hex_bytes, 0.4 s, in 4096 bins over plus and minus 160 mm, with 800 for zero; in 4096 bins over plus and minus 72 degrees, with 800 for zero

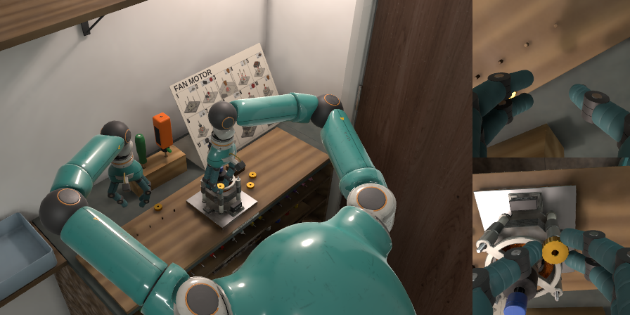R -49 906 971, -4 100 0, -70 -3 -71, 16, tips 0 -16 145, 12 16 146, -12 19 147. L -300 945 948, 4 100 0, -98 3 -18, 31, tips 0 25 145, 12 -24 147, -12 -24 147. Base. Camera 1046, -1 64 77, 100 1 0

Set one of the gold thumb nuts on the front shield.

80B80483C8107F0A2BFE0800800800800800800800800800800800800800800800C10800800800800800800800800800800800800
